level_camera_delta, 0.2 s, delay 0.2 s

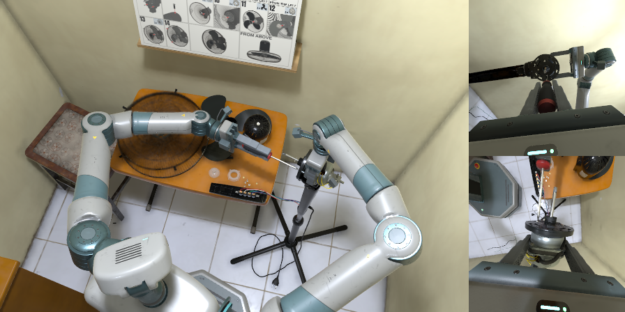R 230 1275 563, 2 100 -1, 51 0 86, 81. L 69 1275 625, 87 -2 -49, -2 -100 1, 30. Base. Camera 2259, -3 90 44, 100 3 0

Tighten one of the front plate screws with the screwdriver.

R500500500501500500490 L504500497500500500490 B500500500
